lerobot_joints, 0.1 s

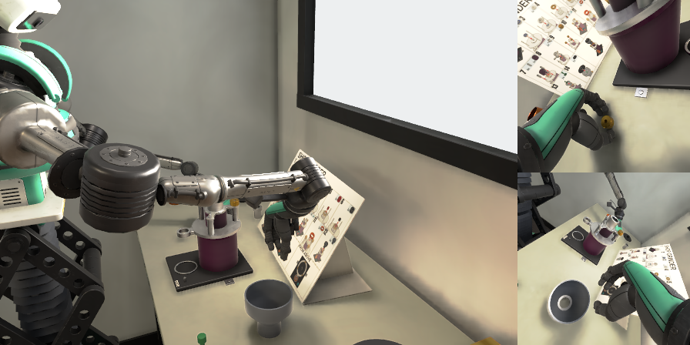R joints 63 57 -72 74 114 -72 -83, 483 -289 195, 0 0 -100, 1 100 0, 30, tips 14 24 124, 24 69 125, 6 69 126, -10 40 66, -22 39 59. L joints 21 36 -40 80 59 -43 -29, 477 175 17, 0 -1 -100, -71 71 -1, 36, tips 15 -21 124, 23 -72 125, 6 -72 125, -10 -40 66, -21 -39 60. Torso joints 370. Base. Camera 172 -972 651, 34 87 -35, 93 -37 -2
{"right_j1.pos": 62.8, "right_j2.pos": 57.4, "right_j3.pos": -72.1, "right_j4.pos": 74.5, "right_j5.pos": 114.3, "right_j6.pos": -72.2, "right_j7.pos": -83.2, "right_grip.pos": 31, "right_thumb_x.pos": 14.5, "right_thumb_y.pos": 24.3, "right_thumb_z.pos": 124.0, "right_index_x.pos": 23.7, "right_index_y.pos": 69.2, "right_index_z.pos": 125.0, "right_middle_x.pos": 6.0, "right_middle_y.pos": 68.9, "right_middle_z.pos": 125.6, "right_ring_x.pos": -9.7, "right_ring_y.pos": 40.1, "right_ring_z.pos": 65.9, "right_little_x.pos": -21.5, "right_little_y.pos": 39.0, "right_little_z.pos": 59.3, "left_j1.pos": 21.1, "left_j2.pos": 36.1, "left_j3.pos": -40.4, "left_j4.pos": 80.3, "left_j5.pos": 59.2, "left_j6.pos": -42.5, "left_j7.pos": -29.1, "left_grip.pos": 38, "left_thumb_x.pos": 15.2, "left_thumb_y.pos": -21.2, "left_thumb_z.pos": 123.9, "left_index_x.pos": 23.3, "left_index_y.pos": -72.5, "left_index_z.pos": 125.0, "left_middle_x.pos": 5.8, "left_middle_y.pos": -72.3, "left_middle_z.pos": 124.9, "left_ring_x.pos": -9.8, "left_ring_y.pos": -40.1, "left_ring_z.pos": 66.3, "left_little_x.pos": -21.4, "left_little_y.pos": -39.1, "left_little_z.pos": 60.1, "t1.pos": 369.7, "forward.pos": 0.0, "left.pos": 0.0, "turn_left.pos": 0.0}

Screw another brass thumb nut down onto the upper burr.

{"right_j1.pos": 62.8, "right_j2.pos": 57.4, "right_j3.pos": -72.1, "right_j4.pos": 74.4, "right_j5.pos": 114.3, "right_j6.pos": -72.2, "right_j7.pos": -83.2, "right_grip.pos": 31, "right_thumb_x.pos": 14.1, "right_thumb_y.pos": 24.2, "right_thumb_z.pos": 124.0, "right_index_x.pos": 23.6, "right_index_y.pos": 68.6, "right_index_z.pos": 124.9, "right_middle_x.pos": 5.9, "right_middle_y.pos": 68.9, "right_middle_z.pos": 125.6, "right_ring_x.pos": -9.7, "right_ring_y.pos": 40.2, "right_ring_z.pos": 65.6, "right_little_x.pos": -21.4, "right_little_y.pos": 39.0, "right_little_z.pos": 59.3, "left_j1.pos": 21.1, "left_j2.pos": 36.0, "left_j3.pos": -40.5, "left_j4.pos": 79.9, "left_j5.pos": 59.2, "left_j6.pos": -42.3, "left_j7.pos": -29.3, "left_grip.pos": 36, "left_thumb_x.pos": 15.2, "left_thumb_y.pos": -23.2, "left_thumb_z.pos": 123.9, "left_index_x.pos": 23.3, "left_index_y.pos": -71.5, "left_index_z.pos": 125.0, "left_middle_x.pos": 5.8, "left_middle_y.pos": -70.3, "left_middle_z.pos": 124.9, "left_ring_x.pos": -9.7, "left_ring_y.pos": -40.4, "left_ring_z.pos": 65.8, "left_little_x.pos": -20.9, "left_little_y.pos": -39.1, "left_little_z.pos": 59.6, "t1.pos": 369.7, "forward.pos": 0.1, "left.pos": -0.2, "turn_left.pos": 0.0}
